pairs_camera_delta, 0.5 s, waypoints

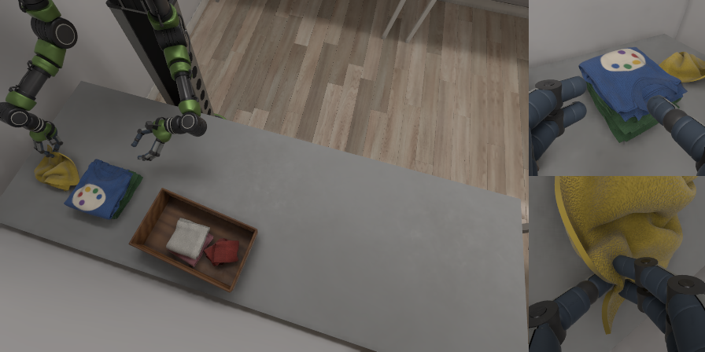R -937 -103 1082, -30 67 67, -51 49 -71, 0, tips 0 -11 147, 12 5 147, -12 7 148. L -466 -96 918, -77 63 10, -59 -76 27, 50, tips 0 34 146, 12 -33 147, -12 -33 147. Base. Camera 1835, 1 -34 -94

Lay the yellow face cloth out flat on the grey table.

R: position x=+57 y=-92 z=-152 rotation rx=-24.7 ry=-17.5 rz=-11.3 thumb thumb_x=+0 thumb_y=+20 thumb_z=-10 index index_x=+0 index_y=-13 index_z=-6 middle middle_x=+0 middle_y=-17 middle_z=-8 | L: position x=+0 y=+0 z=+0 grip=+1 thumb thumb_x=+0 thumb_y=+0 thumb_z=+0 index index_x=+0 index_y=+0 index_z=+0 middle middle_x=+0 middle_y=+0 middle_z=+0 | base forward=+0 left=+0 turn_left=+0.0
